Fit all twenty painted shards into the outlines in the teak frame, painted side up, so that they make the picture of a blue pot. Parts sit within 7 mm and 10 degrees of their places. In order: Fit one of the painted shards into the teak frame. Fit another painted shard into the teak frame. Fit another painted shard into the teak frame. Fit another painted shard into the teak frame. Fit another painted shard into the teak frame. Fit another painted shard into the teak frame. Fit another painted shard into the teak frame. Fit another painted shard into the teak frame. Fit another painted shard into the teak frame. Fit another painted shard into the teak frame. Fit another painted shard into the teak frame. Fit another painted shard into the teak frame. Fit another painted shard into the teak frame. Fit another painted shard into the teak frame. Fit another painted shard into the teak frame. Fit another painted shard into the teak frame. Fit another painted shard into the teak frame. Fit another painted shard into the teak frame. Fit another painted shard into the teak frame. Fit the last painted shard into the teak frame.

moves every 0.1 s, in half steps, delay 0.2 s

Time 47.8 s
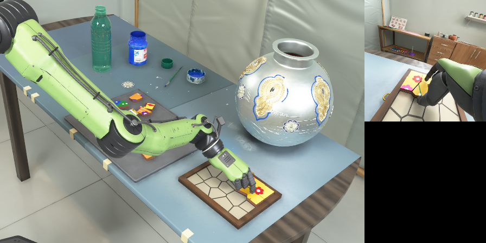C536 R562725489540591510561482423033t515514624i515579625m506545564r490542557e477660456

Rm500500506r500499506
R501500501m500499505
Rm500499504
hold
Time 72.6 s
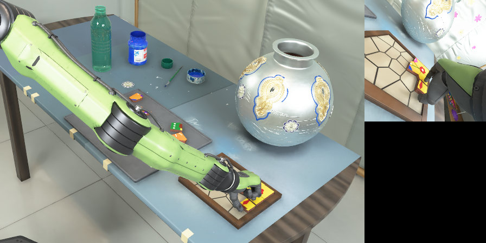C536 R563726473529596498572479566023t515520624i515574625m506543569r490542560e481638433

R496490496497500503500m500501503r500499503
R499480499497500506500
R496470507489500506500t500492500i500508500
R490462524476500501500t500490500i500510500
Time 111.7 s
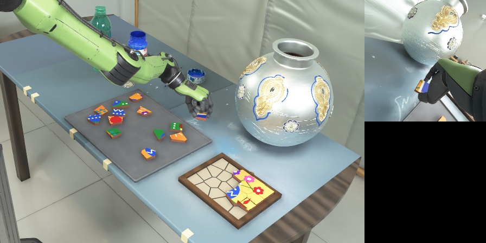C536 R532719568524597493592475470019t515523624i516571625m506545563r490542556e469648517

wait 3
B500500496
B500500485
B500500468
R501502496 B500500452
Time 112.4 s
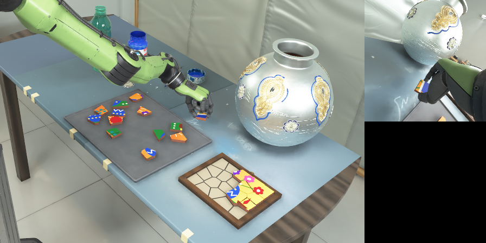C536 R532719568524597493592475470019t515523624i516571625m506545563r490542556e469648516

B500500440
R501500496 B500500433
B500500430
B500500433
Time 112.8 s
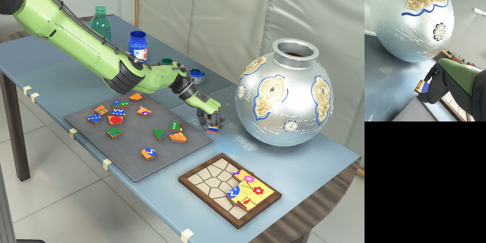C536 R543719546523597490587475458019t515523624i516571625m506545563r490542556e473648503

B500500440
B500500450
R499498501 B500500463
B500500480
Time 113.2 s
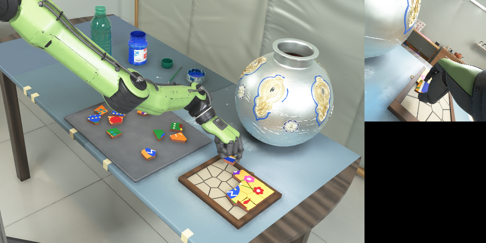C536 R554719506521597486576475441019t515523624i516571625m506545563r490542556e477648477

R499498504
hold
hold
hold
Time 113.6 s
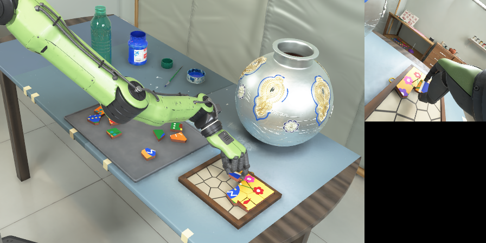C536 R556719496520597485573475436019t515523624i516571625m506545563r490542556e477648473

hold
R494512503504502501500
R492526506507504501500t502512497i501488497r500501499
R493528504506502503500
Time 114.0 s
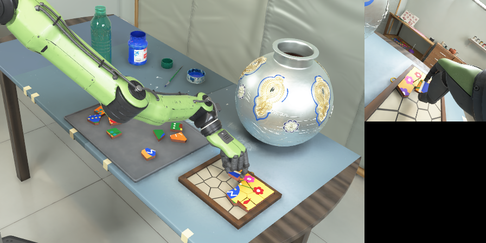C536 R555719497520597485573475437019t515523624i516571625m506545563r490542556e477648474

R499520501504500501500
R500512500
R500508500501500501500
R503504500501500501500
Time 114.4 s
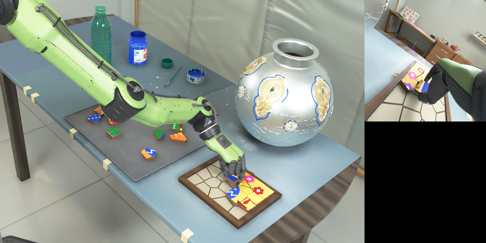C536 R554724497518598488573479435019t516523624i515570625m506545563r490543555e476650476

R504504501t501509498i501491498
Rt500503500i500497500
R500502500t500499500i500501500
Rt500498500i500502500
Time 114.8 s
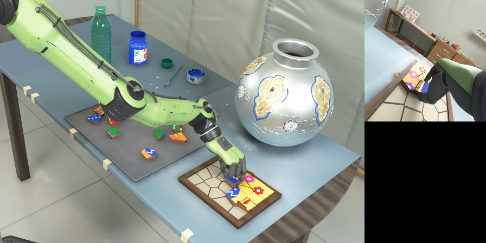C536 R555726498517598490573480434020t516523624i515570625m506545563r490543555e476650477

Rt500497500i500503500
Ri500503500
Rt500498500m500499502r500499502
Rt499499500m500499506r500498506
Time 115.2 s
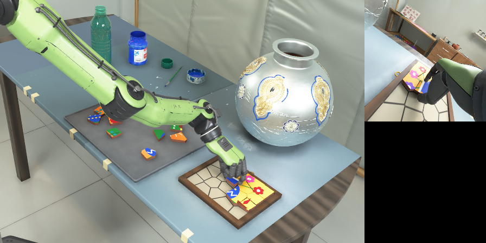C536 R555726498517598490573480434024t516520624i515573625m506545563r490543555e476650478

R497498500t499499500i500501500r500497507
R496498501m500500506r500498506
R496496504m500500506r500499505
R496494504
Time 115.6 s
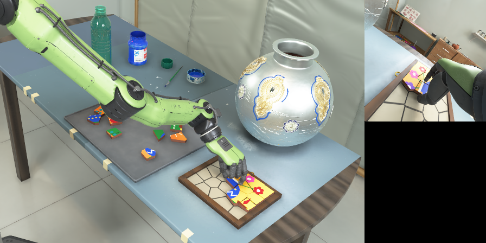C536 R555726498517598490573480434026t516519624i515575625m506544568r490541560e476650477

R496484504497500497500
R493474507494496497500t500498500i500501500r500500501
R473464532486476506500
R448462558476452516500i500501500
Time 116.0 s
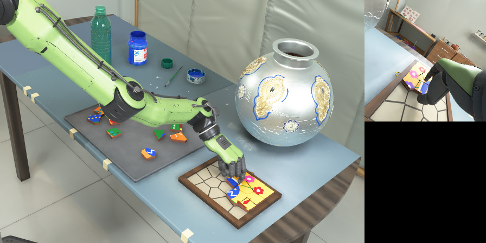C536 R554724498518598489573479434026t515518624i515576625m506544573r490540565e476650476

R433472572473438521500
R428488575476434524500
R425500578480432523500
R424504579484428521500
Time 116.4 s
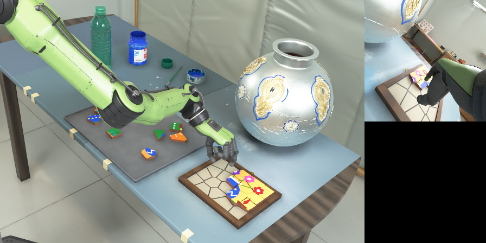C536 R542716510514597478593480468028t515517624i515577625m506544574r490540566e475650468

R421508579489428517500
R416514581491428514500
R415518582494426511500
R415522582497428508500
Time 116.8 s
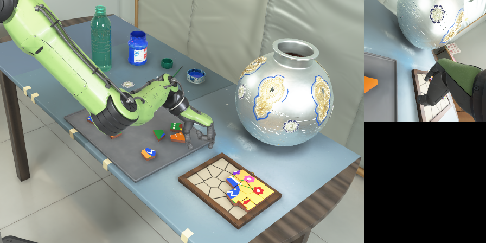C536 R528717524513596474598491515028t515517624i515577625m506544574r490540566e472652465

R429520568501442504500
R448514547503460503500
R470510524503478500500
hold
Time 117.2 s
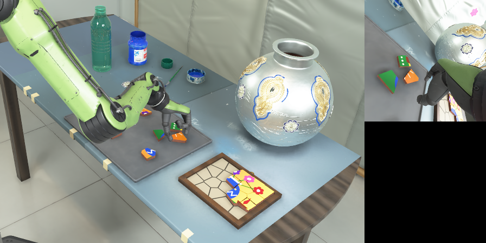C536 R511720540519596479579497561028t515517624i515577625m506544574r490540566e465658464

hold
hold
hold
B500500501
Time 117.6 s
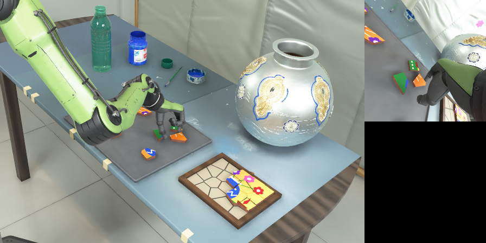C536 R508721543521596482573497568028t515517624i515577625m506544574r490540566e463659464

B500500510
B500500526
R500498503500500500500 B500500544
R499498504 B500500557
B500500564
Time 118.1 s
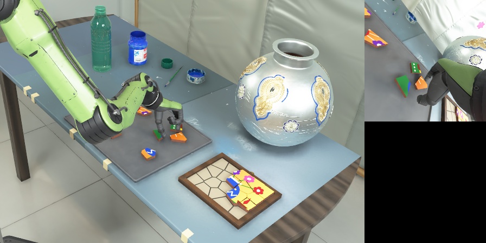C536 R504721550521596484570497572028t515517624i515577625m506544574r490540566e464659470

R497500503 B500500564
B500500557
B500500546
R501500499 B500500529
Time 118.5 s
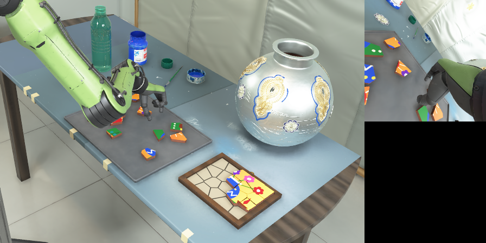C536 R488721574524596488555497583028t515517624i515577625m506544574r490540566e462659488

R503500497 B500500512
hold
R501500496
hold
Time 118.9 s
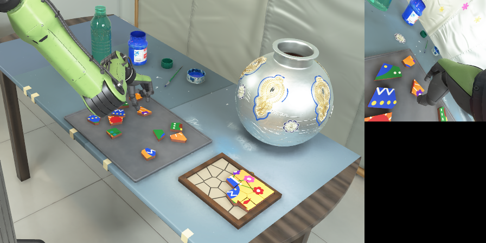C536 R480721583525596489549497587028t515517624i515577625m506544574r490540566e462659494

hold
R500504500
R500520503500502503500
R501536504500504506500t500501500i500499500
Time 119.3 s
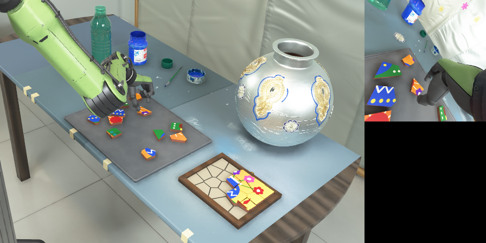C536 R481721582525596490549497587028t515517624i515577625m506544574r490540566e462659493

R501536504499502504500t500505500i501495500
R501524501t500504500i500497500
R500512500t500511500i500489500
R500504500500500500500t500503500i500497500
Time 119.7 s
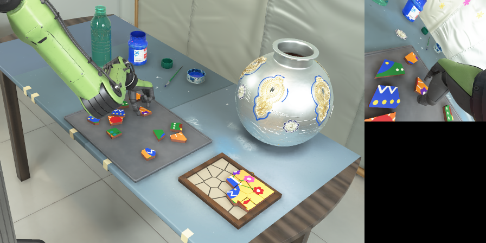C536 R481727583522597489551499586027t515518624i515575625m506544574r490540566e459661495

Rt500507499i501492499m500500498r500501498
Rt501511497i502489497m500500497r500500497
R500500500t501512497i501488497m500500497r500500497
Rt501513497i501487497m500500497r500500497
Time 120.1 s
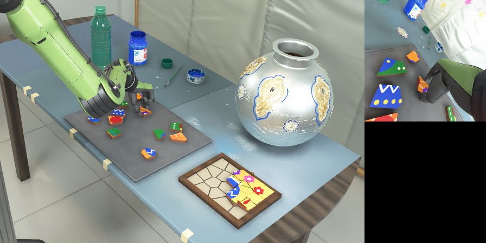C536 R481729583522597488550499586018t515523624i515570626m506544573r490540565e458662495

Rm500500497r500500497
R500494500m500500497
R500488500m500500497r500501497
R499482499501500499500
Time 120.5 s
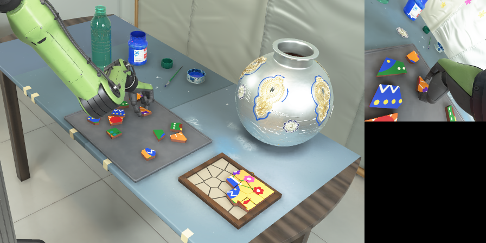C536 R481729583522597488550499586016t515525624i515568625m507544569r490540561e458662495

R503476494501500496500m500500497r500501497
R530466470503496492500
R559460443504490484500m500500497r500501498
R575470425501482484500
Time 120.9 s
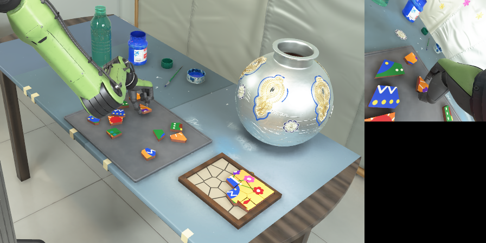C536 R482724582524597490550497587017t515525624i515568625m507544565r490541558e463658492

R576484421496480487500
R576490421492480489500
R575492422486480491500
R578494422482484493500
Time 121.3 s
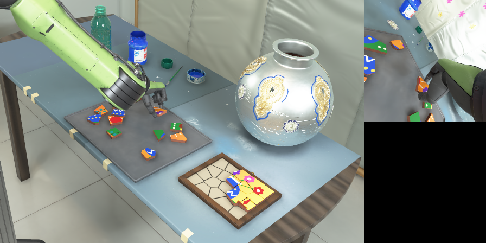C536 R496719568534594493540492591017t515525624i515568625m507544563r490542556e477643482

R581496422480488494500
R582498424480492497500
R584500425482496499500
R586500428486504503500
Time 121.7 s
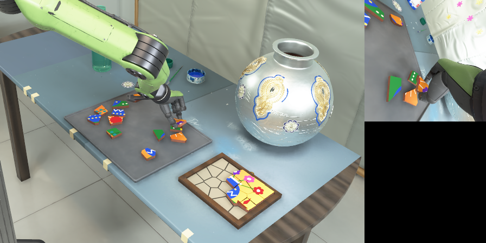C536 R514717552541590487528501596017t515525624i515568625m507544563r490542556e488620483

R589498428493514504500
R589500425501524507500
R586502422510532510500
R585504418518540513500
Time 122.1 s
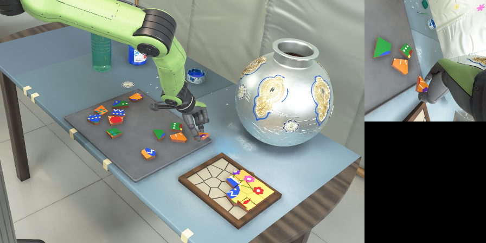C536 R533718536539589477530511595017t515525624i515568625m507544563r490542556e492610487

R581504419527544513500
R562506432524540510500
R542506449520532506500
R521504473511518503500
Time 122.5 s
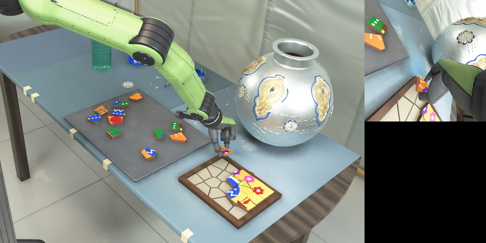C536 R552719517522596482558502582017t515525624i515568625m507544563r490542556e489617479

hold
hold
hold
hold
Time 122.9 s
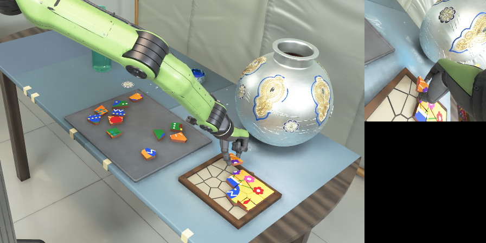C536 R556720513518597487566498575017t515525624i515568625m507544563r490542556e488620478

R503512497503498497500
R503526494504498496500
R501528496504498496500
R500520500
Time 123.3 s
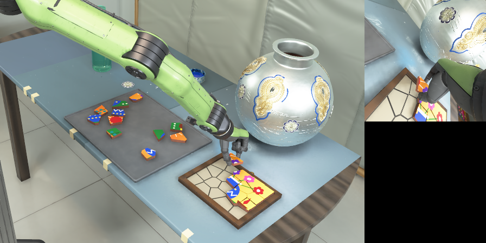C536 R556720513519597487566497575017t515525624i515568625m507544563r490542556e487621478

R499514501503500497500
R499510501
R501504499
R500502497t501510498i501491498m500501500r500501500
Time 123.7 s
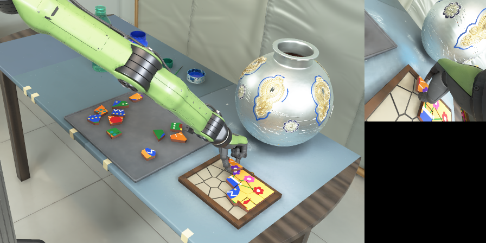C536 R556726512521597490565493575017t515525624i515568625m507544563r490542556e484630477

R500502497t500503499i500497499m500501500r500501500
Rt500499500i500501500m500499500r500499500
R500500500t500498500i500502500m500499500r500499500
Rt500497500i500503500
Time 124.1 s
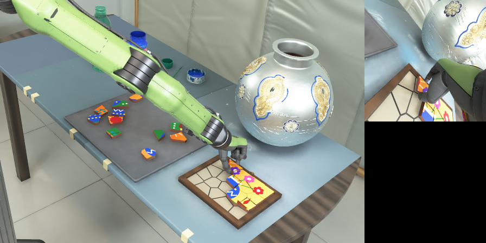C536 R556726512522597490565493575018t515524624i515569625m507545563r490543556e483630478

Rt500497500i500503500
Ri500503500m500500502r500500502
Rm500500506r500499505
R500496500m500500507r500498506
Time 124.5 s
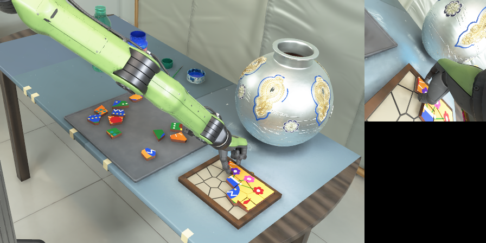C536 R556726512522597490565493575022t515521624i515572625m507544563r490542556e483630478

R500490500499500501500t500499500m500500506r500499506
R500480500497500503500m500500505r500499505
R499472504494498503500t500496500i500504500m500500504
R482464518482494499500t500491500i500509500r500500502
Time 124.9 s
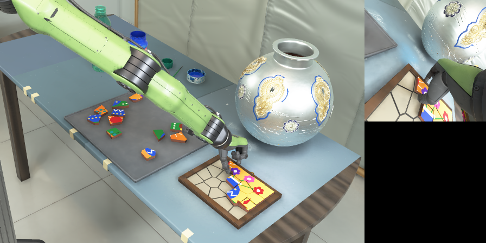C536 R556726512521597490565494576024t515520624i515574625m507544570r490540562e484629477

R459462532469490491500
R433476541467486484500
R414488541472488480500
R400494535482496482500
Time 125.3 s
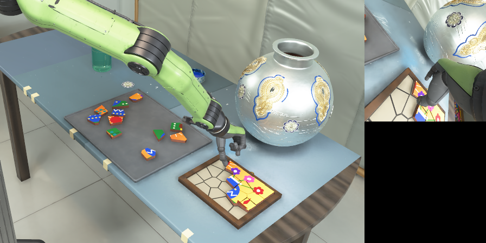C536 R553718515524595479562502578034t515513624i515581625m507544574r490540566e490615480

R391496530496506484500
R387498525511520492500
R387498528525534497500
R390502531535548501500
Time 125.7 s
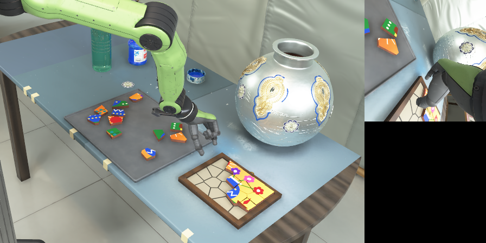C536 R533717522537587468560504580037t515511624i515583625m507544574r490540566e492607487

R392506537540556506500
R397510538537562509500
R401510539533566510500
R400512541525568511500
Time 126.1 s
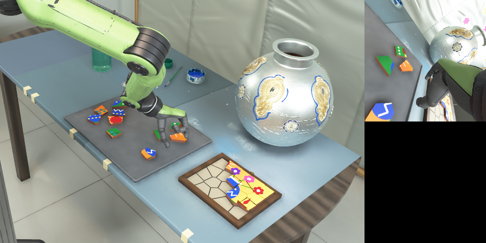C536 R509717529527594478583489555037t515511624i515583625m507544574r490540566e487620476

R402512538518566513500
R417512532511556511500
R438508523504540510500
R466506511500520506500
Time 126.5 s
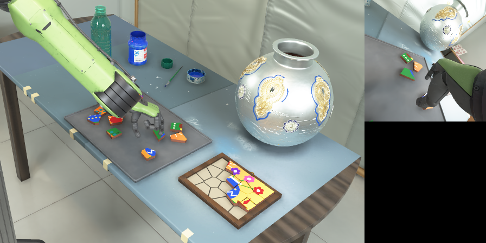C536 R487720538511599488599490507037t515511624i515583625m507544574r490540566e471647474

R489502503500506503500
hold
R501500499
hold
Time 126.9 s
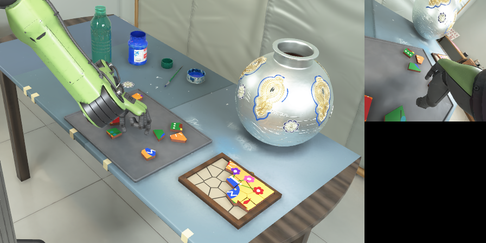C536 R478721541504599488599494488037t515511624i515583625m507544574r490540566e463656479

hold
R503500500
R503502500
hold
hold
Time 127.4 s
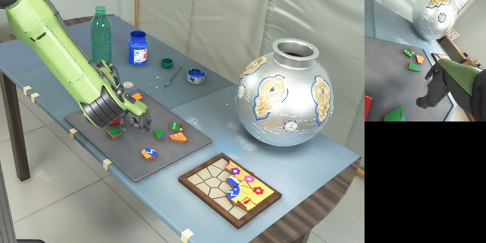C536 R478721541504599488599494488037t515511624i515583625m507544574r490540566e463656478

hold
B500500505
B500500519
B500500538
R500498503500500500500 B500500553
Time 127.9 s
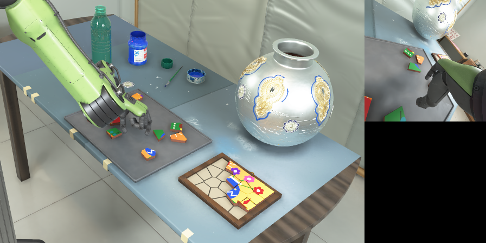C536 R478721541504599488599494488037t515511624i515583625m507544574r490540566e463656479

R499498504 B500500560
B500500559
B500500550
R500500497 B500500534
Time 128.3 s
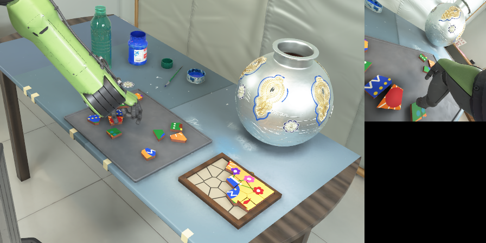C536 R468721556506599489600494502037t515511624i515583625m507544574r490540566e462656492

B500500514
R501500496
hold
R500500500
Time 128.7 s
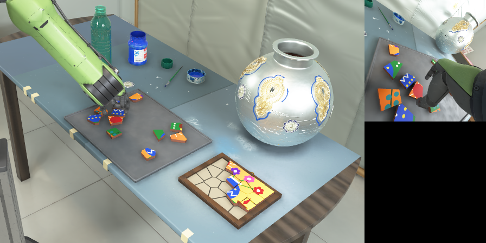C536 R458721567507599490599494513037t515511624i515583625m507544574r490540566e459656502

hold
hold
hold
R500520500501500504500
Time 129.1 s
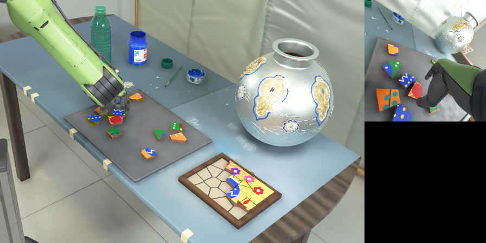C536 R459721566507599490599494513037t515511624i515583625m507544574r490540566e459656502

R499540501501502507500t500501500i500499500
R499538501501502507500t500506500i500495500
R499524501t500504500i500497500
R500512500t500511500i500490500
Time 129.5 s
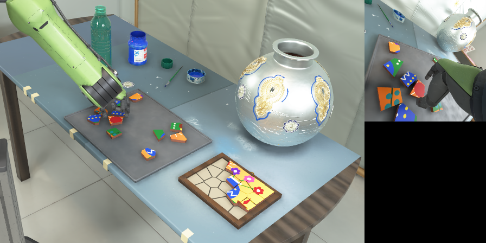C536 R459725566505599490599497512037t515511624i515583625m507544574r490540566e458657501

Rt500503500i500497500
R500500500500500500500t501507499i501492499m500500498r500500498
R500500500t501511498i502489498m500500497r500500497
Ri502488498m500500497
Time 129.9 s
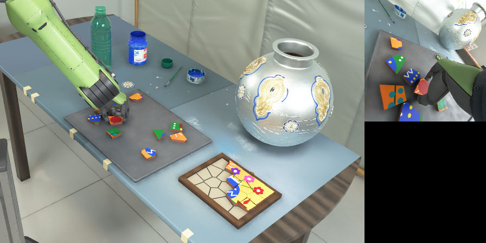C536 R458729566503600491599499512026t515518624i515575625m507544573r490540565e456658501

Rt500512498i501487498m500500497r500500497
Rm500500497r500500497
R499494499m500500497
R499488499t501512498m500500497r500501497
R500482500500500497500
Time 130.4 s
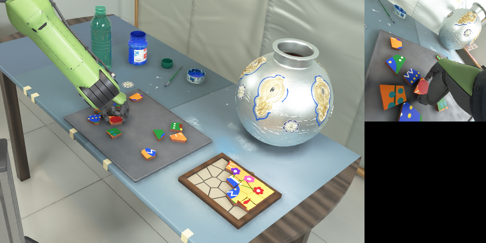C536 R458729566503600491599499512025t515519624i515575625m507544569r490540561e456658501

R506474500500496494500m500500497r500501497
R537464500501474490500
R569460499503450486500m500500497r500501498
R583468499497436486500
